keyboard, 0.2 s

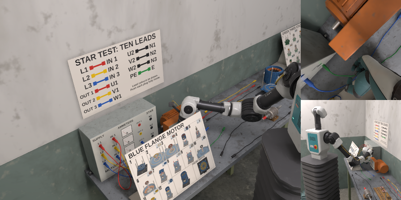R 12 926 1068, -65 53 -54, 30 84 45, 10, tips 17 29 106, 17 65 108, 6 43 74, -10 41 66, -21 39 60. Base. Camera 1004, -5 52 85, 100 9 0

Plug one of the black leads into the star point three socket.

> d3 f2 w2 i1 q2 j1
